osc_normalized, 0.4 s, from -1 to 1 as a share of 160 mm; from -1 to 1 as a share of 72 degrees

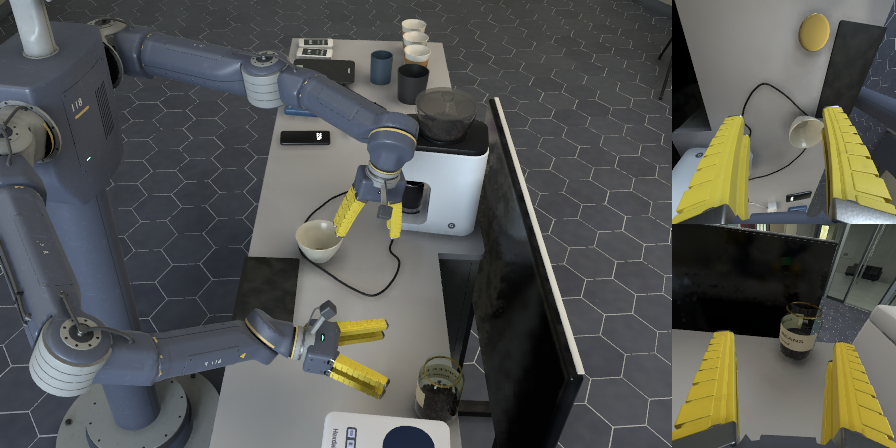R 783 -336 98, 97 12 -20, 12 -99 0, 109. L 708 -85 193, -17 1 -99, -94 -31 16, 92. Camera 803 -1148 1090, -11 76 -64, 99 16 2

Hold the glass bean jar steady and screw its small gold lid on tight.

[0.021, -0.170, -0.010, 0.001, 0.000, -0.012, -0.98, -0.258, -0.485, -0.379, 0.038, -0.065, 0.330, -0.66]
